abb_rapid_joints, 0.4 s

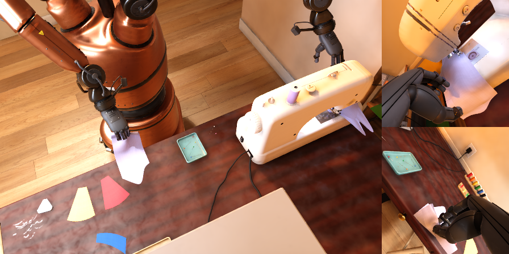R joints -30 67 16 103 -127 24 102, 379 243 835, 2 0 -100, 61 79 1, 0, tips 13 28 104, 18 41 105, 3 39 106, -11 38 102. L joints -48 -48 -133 68 2 29 -59, -60 787 887, -1 1 -100, -55 -84 0, 42, tips 12 -12 104, 18 -67 105, 3 -67 105, -10 -68 102. Torso joints 109. Camera 737 663 1635, -48 -24 -85, -35 93 -7
T_ROB_R: MoveAbsJ [-30.4,67.0,16.3,102.9,-126.9,23.7,101.7], vmax, fine, tool0;
T_ROB_R: g_MoveTo 0.0;
T_ROB_R: Set_thumb [13.1,28.0,104.0];
T_ROB_R: Set_index [17.5,41.2,105.2];
T_ROB_R: Set_middle [3.4,39.3,105.7];
T_ROB_R: Set_ring [-10.5,38.2,102.5];
T_ROB_L: MoveAbsJ [-48.3,-48.0,-132.8,68.2,2.5,29.0,-59.1], vmax, fine, tool0;
T_ROB_L: g_MoveTo 42.2;
T_ROB_L: Set_thumb [12.1,-12.0,104.1];
T_ROB_L: Set_index [17.7,-67.0,105.1];
T_ROB_L: Set_middle [3.5,-66.7,104.9];
T_ROB_L: Set_ring [-10.5,-67.9,102.3];
Set_torso [108.6];

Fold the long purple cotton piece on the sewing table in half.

T_ROB_R: MoveAbsJ [-32.3,72.5,13.0,93.8,-123.7,20.5,100.8], vmax, fine, tool0;
T_ROB_R: Set_thumb [12.4,28.6,103.9];
T_ROB_R: Set_index [17.4,40.6,105.0];
T_ROB_R: Set_middle [3.6,37.7,104.9];
T_ROB_R: Set_ring [-10.5,38.8,101.6];
T_ROB_L: g_MoveTo 42.8;
T_ROB_L: Set_thumb [12.3,-11.9,104.2];
T_ROB_L: Set_index [17.6,-66.6,105.0];
T_ROB_L: Set_middle [3.4,-66.9,104.9];
T_ROB_L: Set_ring [-10.5,-67.7,102.3];
